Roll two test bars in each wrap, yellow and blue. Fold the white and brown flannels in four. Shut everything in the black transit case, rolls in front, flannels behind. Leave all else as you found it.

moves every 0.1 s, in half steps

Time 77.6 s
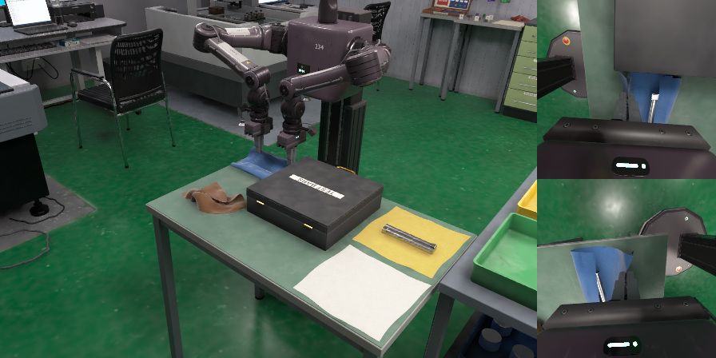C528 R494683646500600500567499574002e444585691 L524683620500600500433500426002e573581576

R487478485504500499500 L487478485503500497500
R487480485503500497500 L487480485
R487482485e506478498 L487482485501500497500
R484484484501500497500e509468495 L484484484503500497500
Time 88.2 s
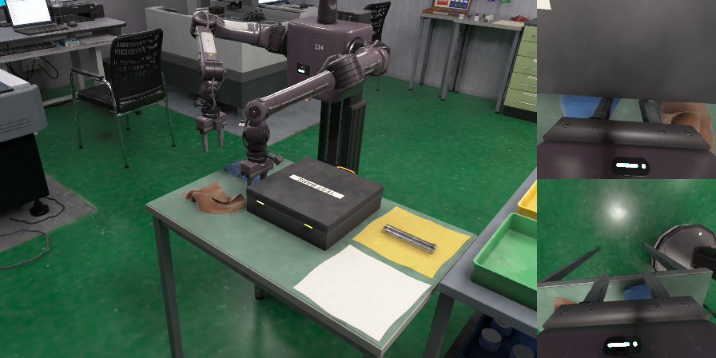C528 R451677639500600501567500574064e440577706 L495692580500600500433500426046e561586581

L496498495
L497500497
hold
hold
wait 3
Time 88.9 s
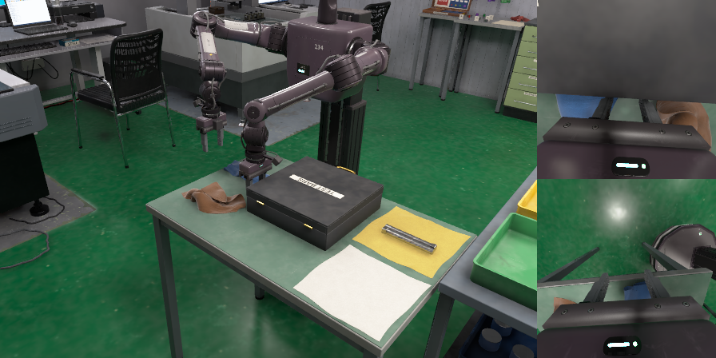C528 R451677639500600501567500574064e440577706 L494692579500600500433500426046e560587581

L504496499
hold
L503498501
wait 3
L501492504
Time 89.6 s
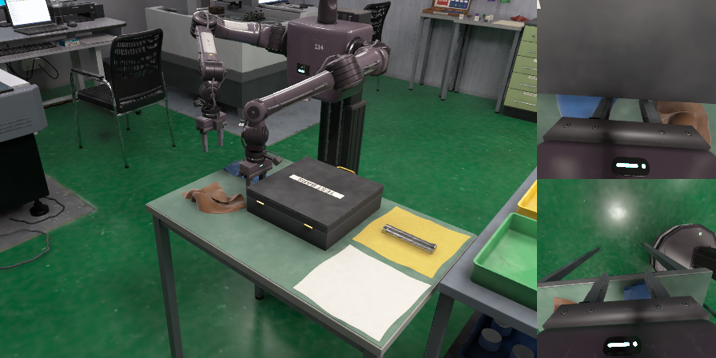C528 R451677639500600501567500574064e440577706 L494692579500600500433500426046e560586581

L502484506500500500503
L501480508
L500480513501500502504
L499482515
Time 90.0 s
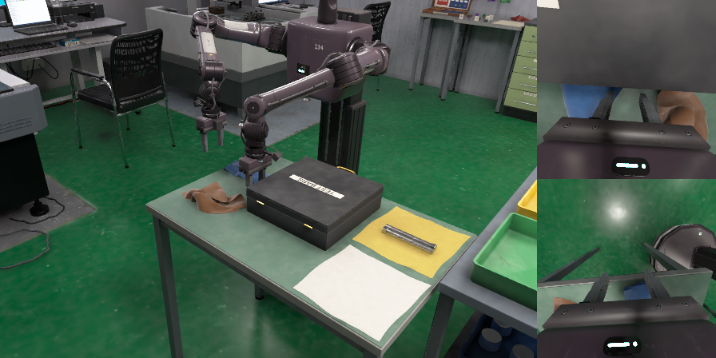C528 R451677639500600501567500574064e440577706 L494688581500600500433500426050e561584581

L497482516
L495484525
L491488532e481490512
L488490542e477494514
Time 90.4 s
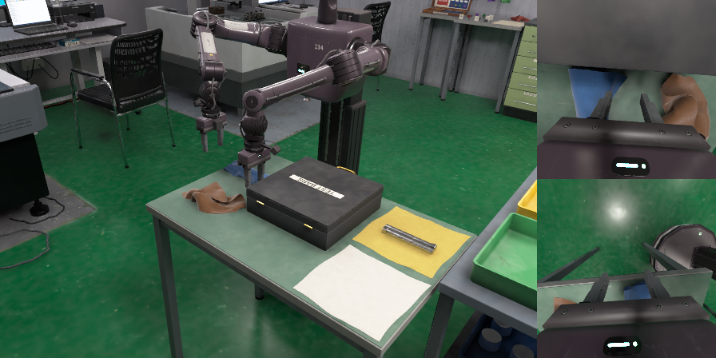C528 R451677639500600501567500574064e440577706 L492685586499600500433499426050e559582582

L488490548
L489492550
L488494548
L491494537
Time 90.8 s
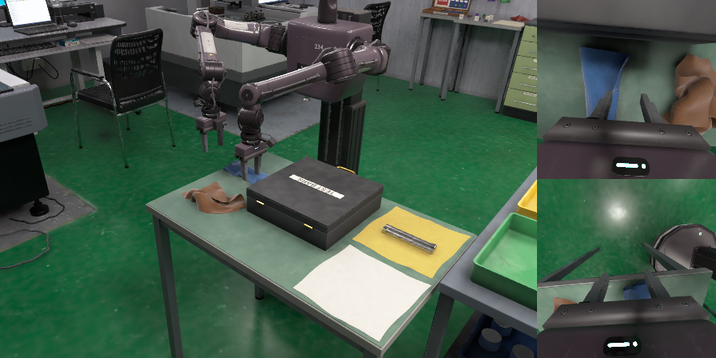C528 R451677639500600501567500574064e440577706 L489683596499600500433499426050e555582584

L495496523
L497498511
L501498504
hold
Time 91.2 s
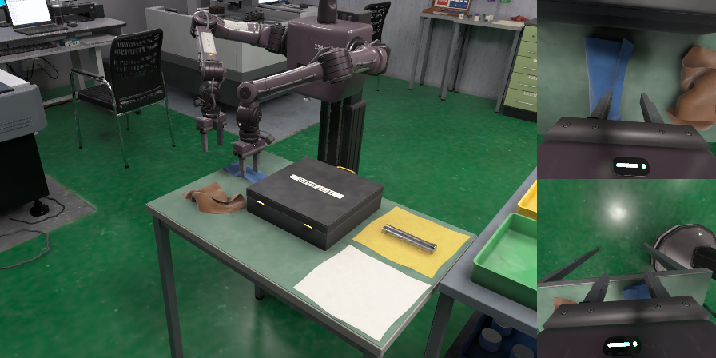C528 R451677639500600501567500574064e440577706 L488683599500600500433500426050e554582585

hold
R501498504 L515500493
R498496507 L526500483
R497496511 L534500476
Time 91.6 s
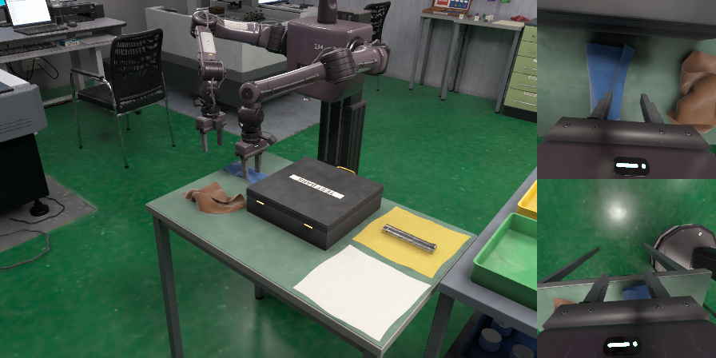C528 R451677640500600500567500574064e440577706 L489683598500600500433500426050e557582584

R497494516 L538502473
R492494521 L538504475
R489494525 L538506475e527496487
R488494527 L535506478
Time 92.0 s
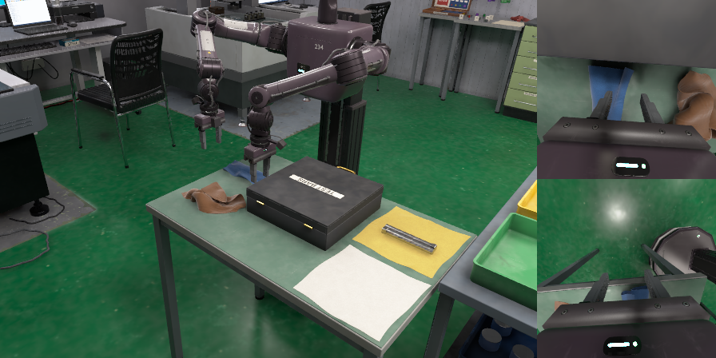C528 R449676644500600500567500574064e439577711 L498684592499600500433499426050e564582580

R488492529 L530504482
R487492531 L523506486
R486492534 L516508491
R486492534 L509510495
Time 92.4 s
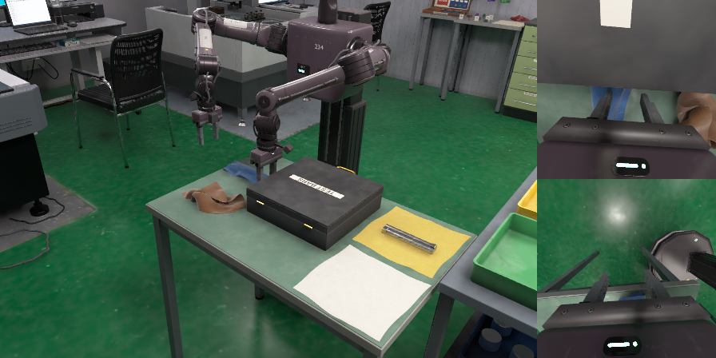C528 R445675651500600500567500574064e438577718 L503686589499600500433500426050e568582578

R485492532 L506510498
R487492531 L504512501
R489492531e502496525 L503514501
R488492529e502494525 L503514501
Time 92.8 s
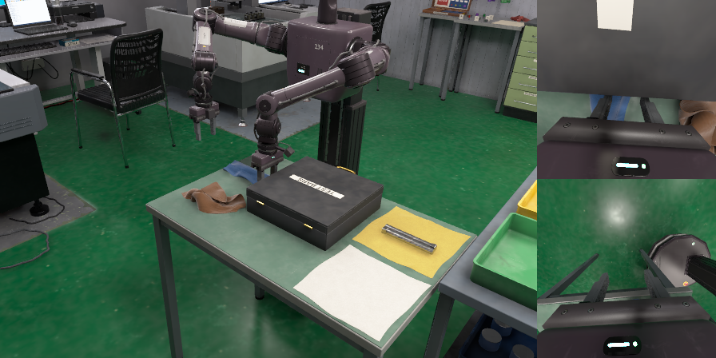C528 R442673658500600500567500574064e438577726 L503689588500600500433500426050e568583578

R491494524 L503510501
R492494521 L500504500
R493494519 L499502496
R495496512 L496500493
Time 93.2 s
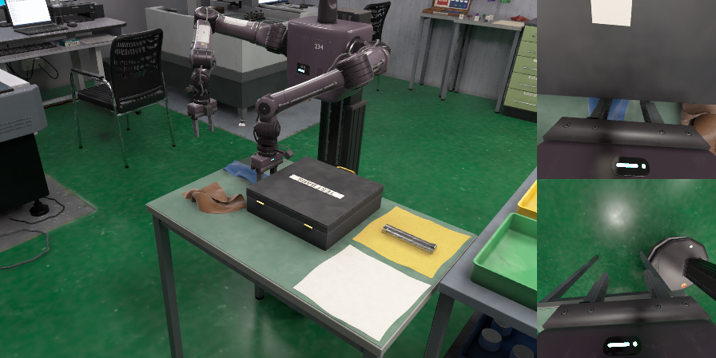C528 R439672662500600500567500574064e439577731 L503691588499600500433500426050e567584578

R498498507 L494500489
L493500490
R503498501 L493500490
L491500490
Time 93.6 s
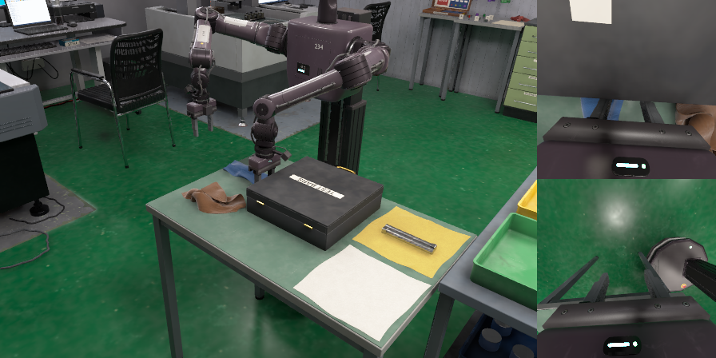C528 R439672663500600501567500574064e439577732 L501691586500600500433500426050e566585578

L491500490
L491500490
L491500490500500500496
L489500493
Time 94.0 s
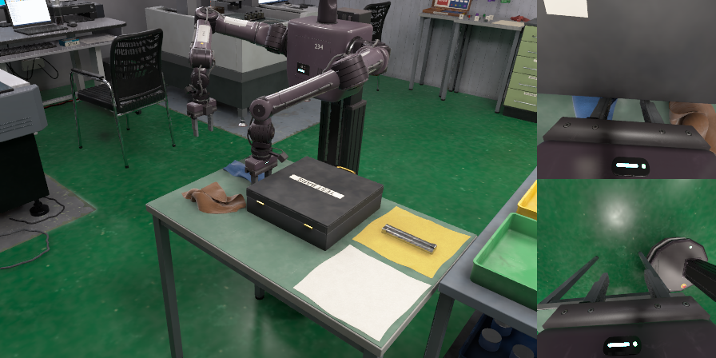C528 R439672663500600500567500574064e439577732 L498691584500600500433500426050e564585579

L488502495500500500493
L488502495
L487502498
L488500502
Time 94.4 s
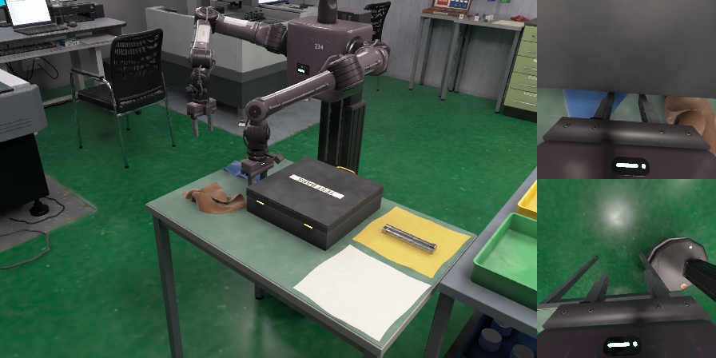C528 R439672663500600500567500574064e439577732 L495692583500600500433500426043e560586581

L489500506
L490500509
L492500513
L491500518
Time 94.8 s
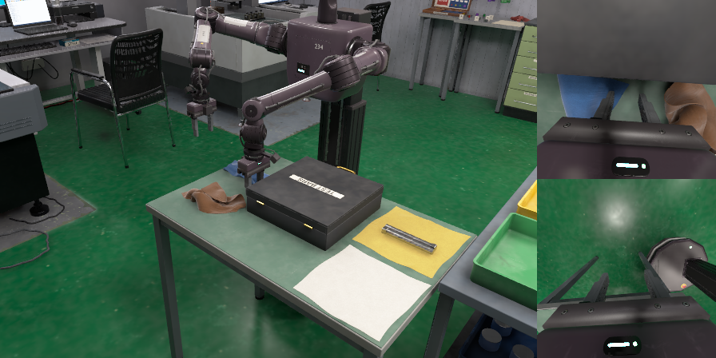C528 R439672663500600500567500574064e439577732 L492692584500600500433500426043e558587582

L488500521
L485498524
L485498524e476500516
L485498524
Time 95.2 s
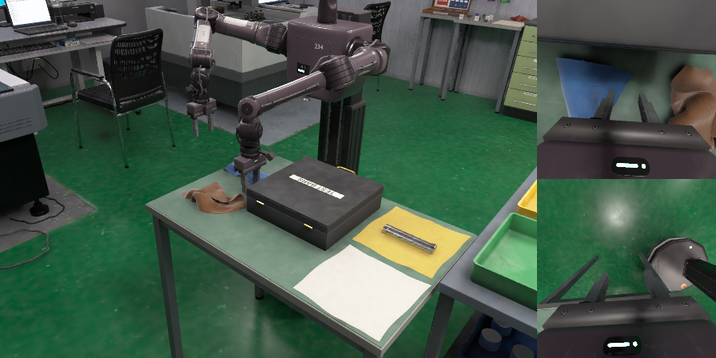C528 R439672663500600501567500574064e439577732 L489692589500600500433500426043e554587584

L484498522
L482500523
L480500523
L477498526
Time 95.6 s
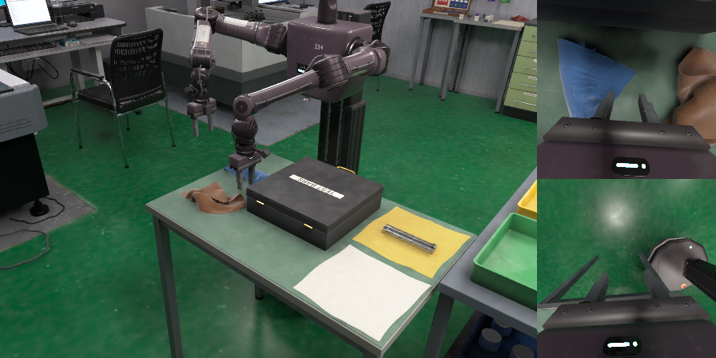C528 R439672663500600500567500574064e439577732 L484692594500600500433500426043e550588587

L477498526
L478498524
L481498521
L486498515
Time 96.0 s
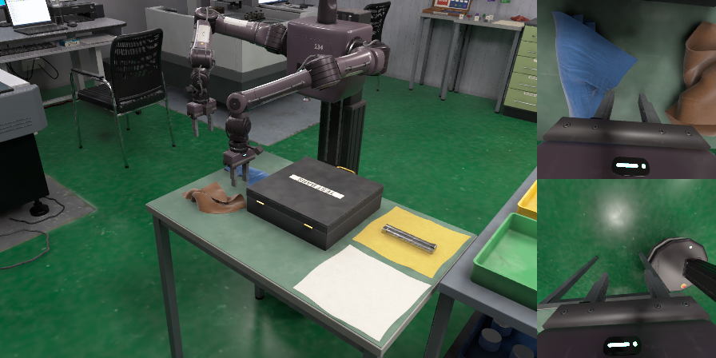C528 R439672663500600500567500574064e439577732 L478692599500600500433500426043e545590591

L493498511
L498498507
hold
hold
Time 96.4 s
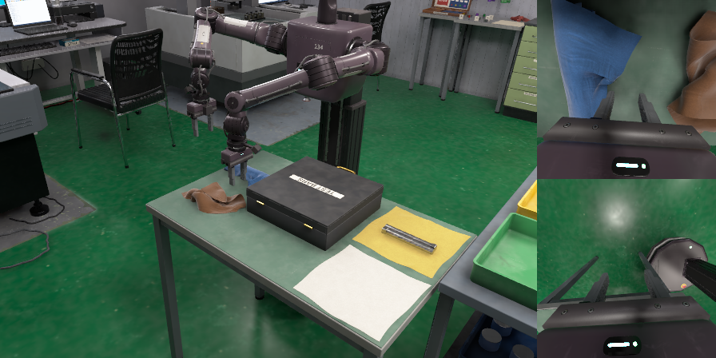C528 R439672663500600500567500574064e439577732 L477692601500600500433500426043e544590593

hold
hold
hold
R504496501
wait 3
L504490499
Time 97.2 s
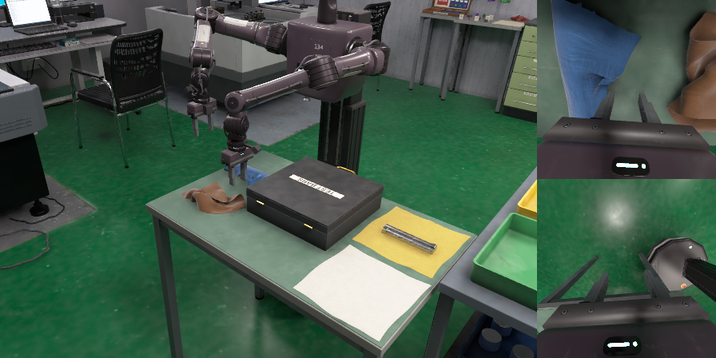C528 R439672663500600500567500574064e439577732 L477692601500600500433500426043e544590592

L506480498
L506474500
L508474499
L510478497
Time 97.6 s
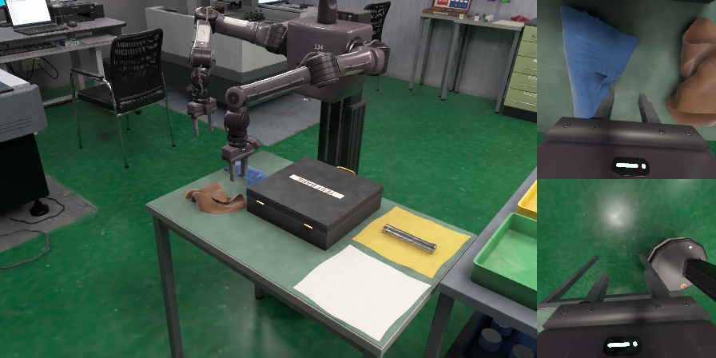C528 R439672663500600500567500574064e439577732 L478687601500600500433500426043e545587591

L512484498
L520492502
L527496504e510490493
L533498506e515490489
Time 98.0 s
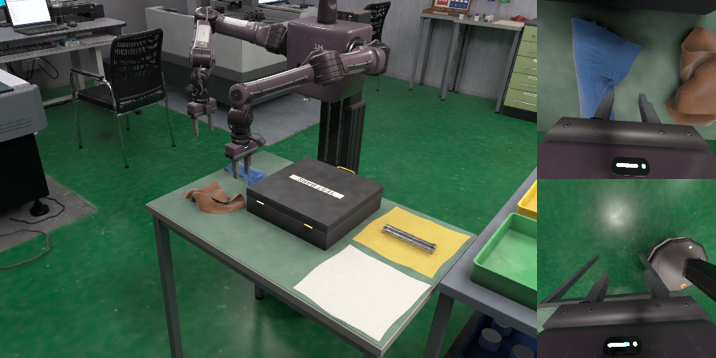C528 R439672663500600500567500574064e439577732 L481686601500600500433500426043e548585589

L537500509
L532502509
L523500507
L514502504
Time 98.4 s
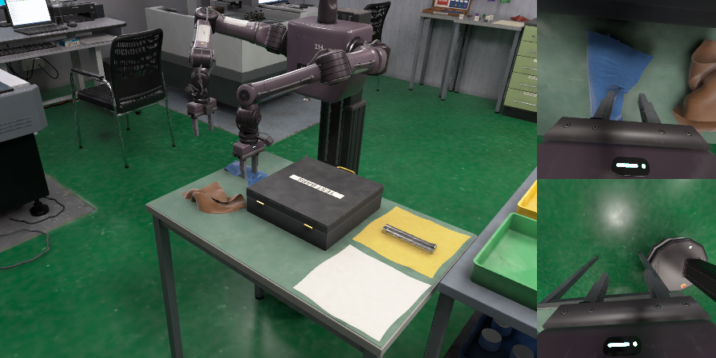C528 R439672663500600501567500574064e439577732 L488686602500600500433500426043e553584586

L506506500
L504510501
L503512501
L503512501
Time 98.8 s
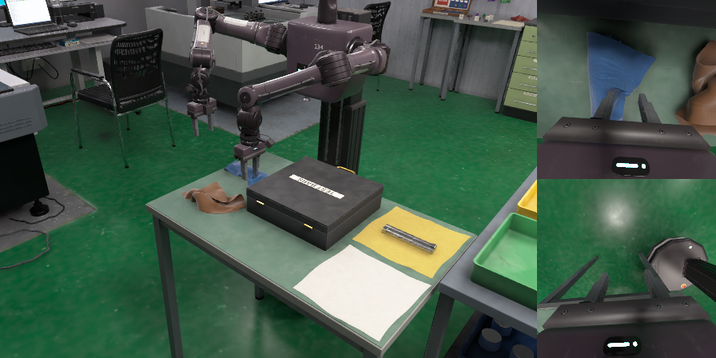C528 R439672663500600500567500574064e439577732 L488688603500600500433500426043e553585586

L502510499
L499508498
L497506499
L496504501
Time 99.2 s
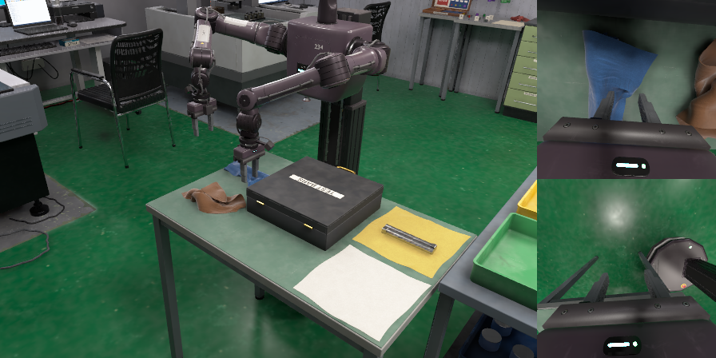C528 R439672663500600500567500574064e439577732 L487690602500600500433500426043e552587586

L494504500
L489504499
L487504500
L488502502
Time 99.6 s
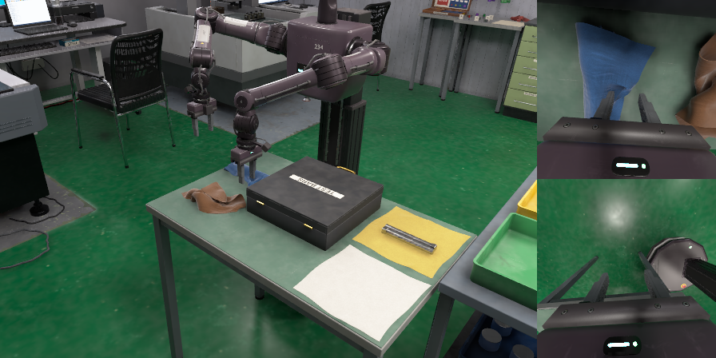C528 R439672663500600500567500574064e439577732 L485691602500600500433500426043e550588588

L490500501
L490500501
L490500501
L489500504
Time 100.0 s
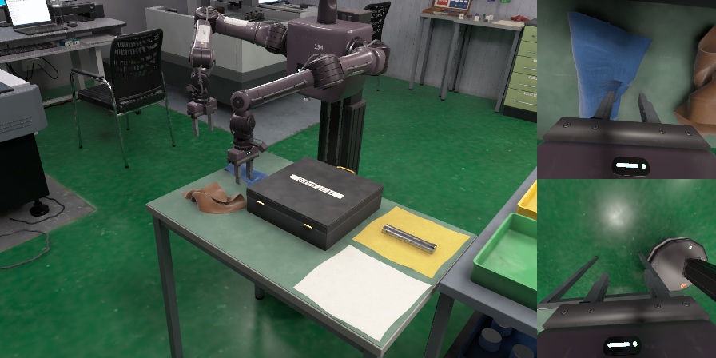C528 R439672663500600500567500574064e439577732 L482692602500600500433500426043e547588590

L489500506
L489500506
L489500506
L487500506
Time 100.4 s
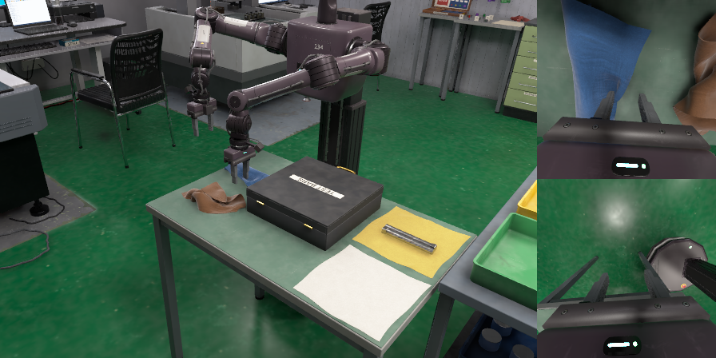C528 R439672663500600500567500574064e439577732 L479692604500600500433500426043e545589592

L487500506
L488500508
L486498509
L485498511
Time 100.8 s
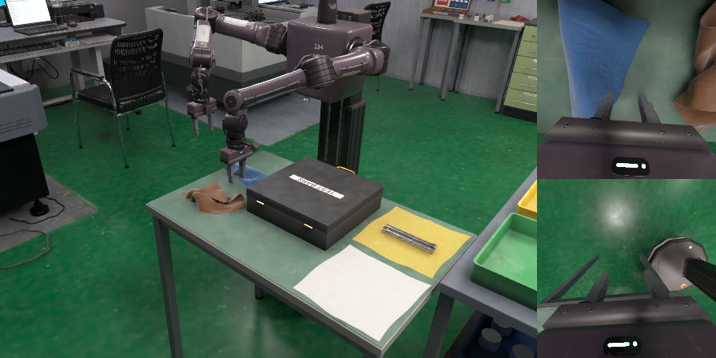C528 R439672663500600500567500574064e439577732 L475692605500600500433500426043e542590595

L485498513
L485498511
L487500511
L492500507
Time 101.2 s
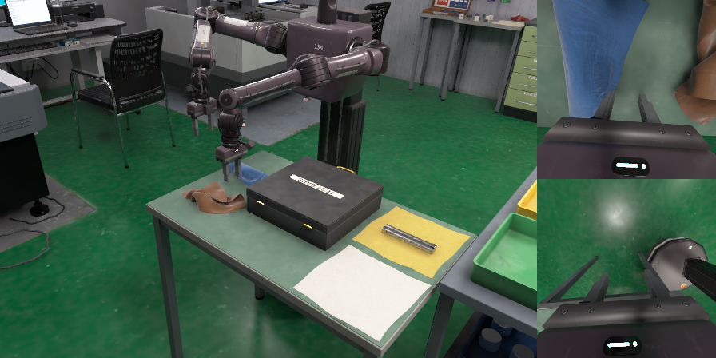C528 R439672663500600500567500574064e439577732 L471692608500600500433500426043e539591598

L495498504
L499498503
hold
hold
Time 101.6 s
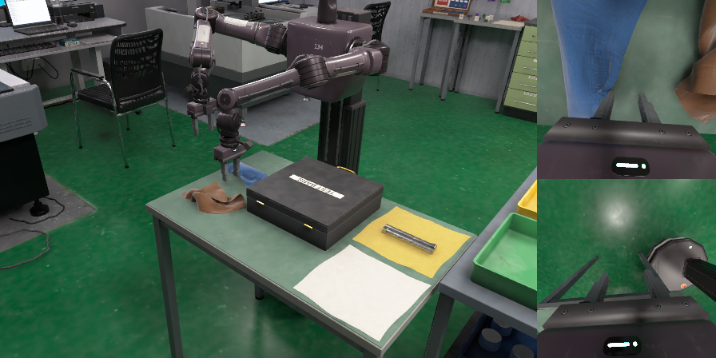C528 R439672663500600500567500574064e439577732 L470692608500600500433500426043e538592599

hold
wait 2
L504488501
L504478501
L506474498
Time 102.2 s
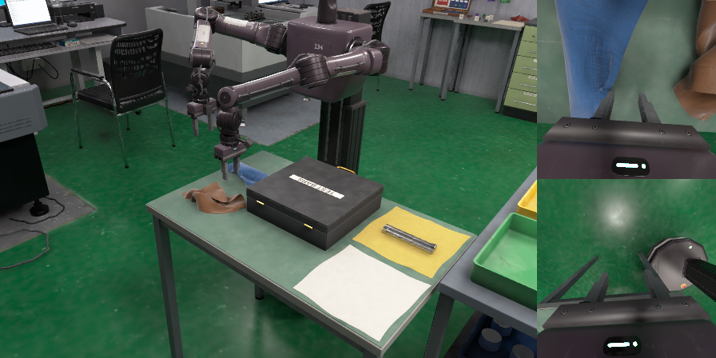C528 R439672663500600500567500574064e439577732 L470690608500600500433500426043e538590599

L506474498
L508478499
L511484501
L515492501
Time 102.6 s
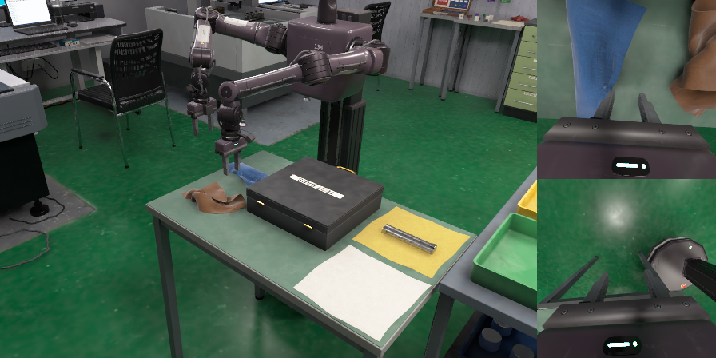C528 R439672663500600500567500574064e439577732 L472686608500600500433500426043e540588597

L520496504e506492494
L530498507
L535500510
L530502509
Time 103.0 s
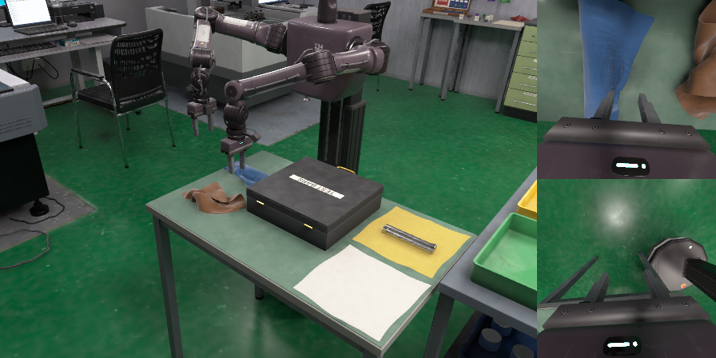C528 R439672663500600501567500574064e439577732 L477686610500600500433500426043e543586593

L523500507
L514502504
L505506503
L502510499
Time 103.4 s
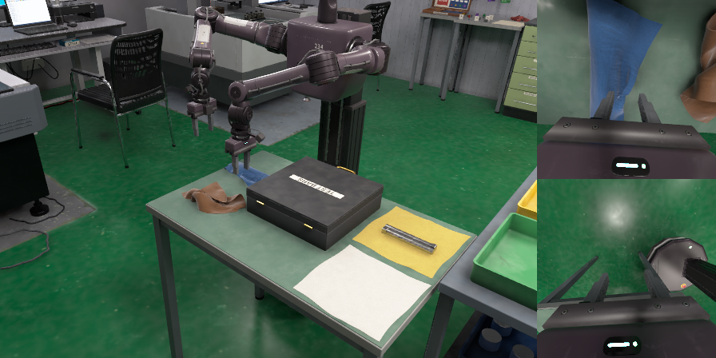C528 R439672663500600500567500574064e439577732 L480686610500600500433500426043e545586592

L502512499
L503512501
L503510501
L500508500
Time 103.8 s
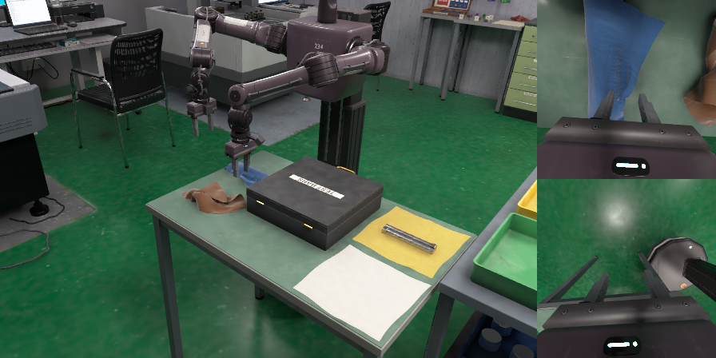C528 R439672663500600500567500574064e439577732 L480689610500600500433500426043e544588592

L496506501
L492504502
L490504503
L488504502
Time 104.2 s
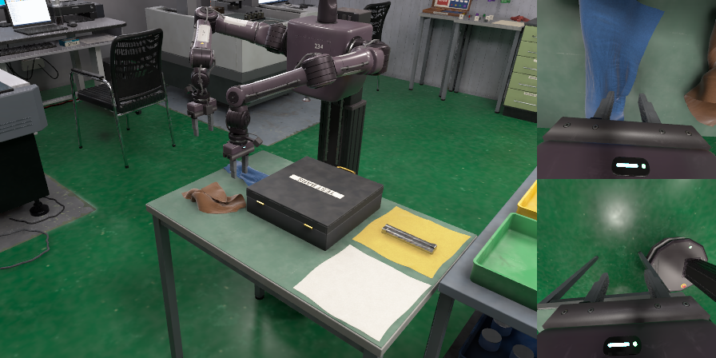C528 R439672663500600500567500574064e439577732 L477691611500600500433500426043e543589594

L489502504
L489500504
L489500506
L488500508
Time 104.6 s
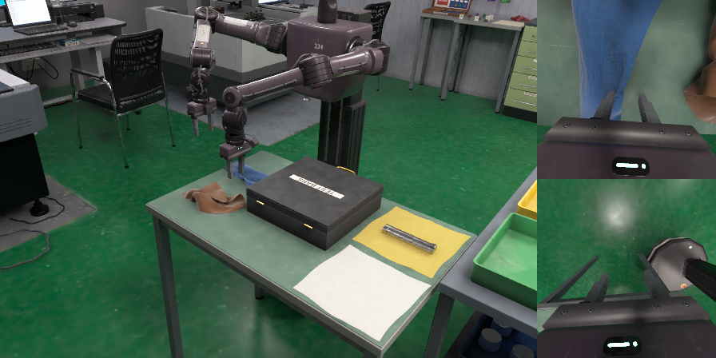C528 R439672663500600500567500574064e439577732 L474691612500600500433500426043e540590596

L488500508
L488500508
L489500510
L489500510
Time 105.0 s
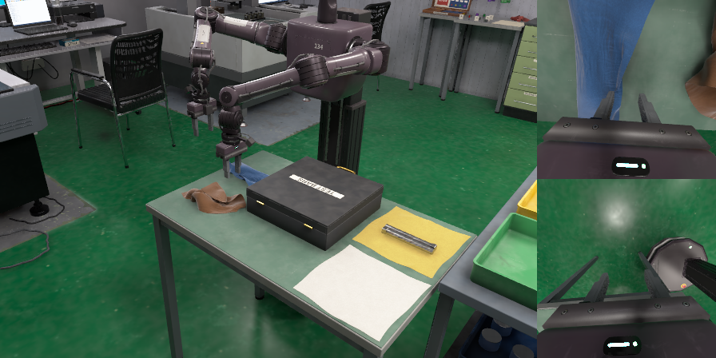C528 R439672663500600500567500574064e439577732 L471692613500600500433500426043e538591599

L488500508
L487500506
L488500508
L488498508
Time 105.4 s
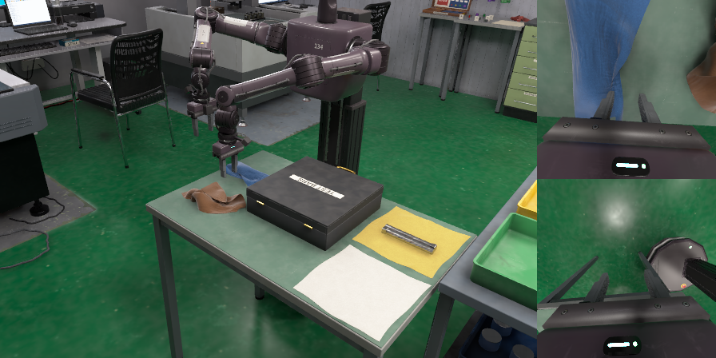C528 R439672663500600500567500574064e439577732 L468692615500600500433500426043e535592603

L485498507
L487498504
L487500506
L489500504
